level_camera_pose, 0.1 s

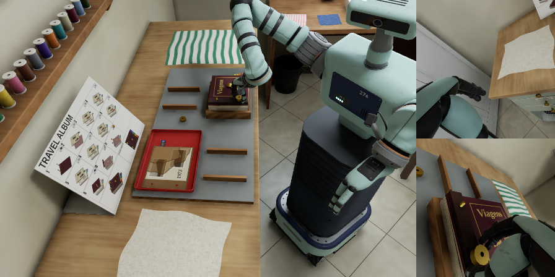R 60 785 900, 0 100 0, -49 0 87, 36, tips 13 15 105, 20 64 105, 6 63 105. L 261 594 336, 0 100 0, 83 0 56, 81, tips 13 10 103, 18 -89 104, 3 -90 105. Base. Camera 1798, -6 75 66, 100 8 0
R515696475500600500451500587036t500500500i500500500m500500500 L565648334500600500583500556081t500500500i500500500m500500500 B500500500

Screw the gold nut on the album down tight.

R515696475500600500452500587033t500503500i500498500m500498500 L566648334500600500583500556081
